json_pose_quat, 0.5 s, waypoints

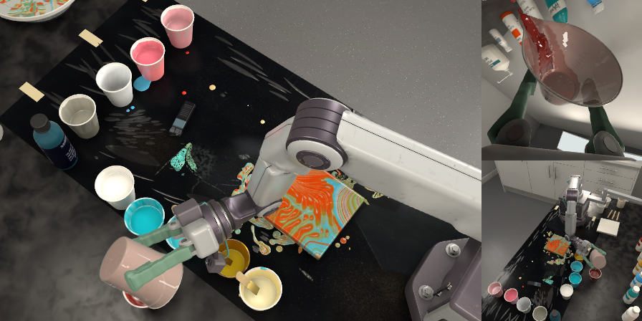R 464 323 205, 41 91 2, -67 29 68, 75. Camera 219 381 954, 26 -34 -90, -80 -61 0
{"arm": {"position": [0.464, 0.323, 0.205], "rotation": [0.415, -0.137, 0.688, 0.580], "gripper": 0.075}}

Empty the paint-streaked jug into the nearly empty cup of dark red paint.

{"arm": {"gripper": 0.073}}
